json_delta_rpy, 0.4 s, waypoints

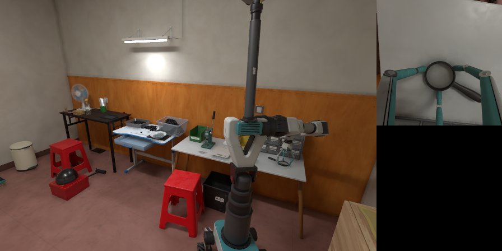R 498 -609 68, 0 0 -100, 83 57 0, 77, tips 0 -44 199, 40 24 199, -39 22 199. Base. Camera -931 429 933, 94 -11 -32, -11 -99 1

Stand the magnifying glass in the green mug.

{"arm": {"position": {"x": -0.3, "y": -0.7, "z": 32.3}, "grip": 0.36, "thumb": {"thumb_x": 0.0, "thumb_y": 34.3, "thumb_z": -7.9}, "index": {"index_x": -45.7, "index_y": -28.2, "index_z": -15.0}, "middle": {"middle_x": 44.6, "middle_y": -25.8, "middle_z": -13.9}}, "base": {"forward": 0.0, "left": -0.1, "turn_left": 0.0}}
